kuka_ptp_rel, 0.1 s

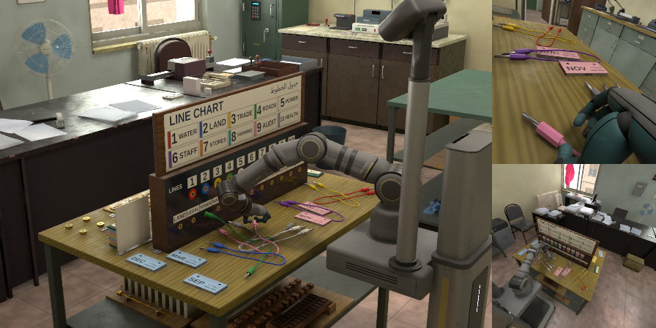R joints -16 64 12 65 133 -88 6, 533 50 21, 35 -35 -87, -70 -71 0, 15, tips 14 20 91, 14 58 91, 5 36 62. Torso joints 552. Base. Camera -736 1706 942, 59 -74 -32, -79 -62 -1

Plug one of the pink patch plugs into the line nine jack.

PTP_REL {A1 0.30, A2 1.02, A3 -0.20, A4 -0.96, A5 -0.26, A6 0.36, A7 -0.35}
GRIP(15.0)
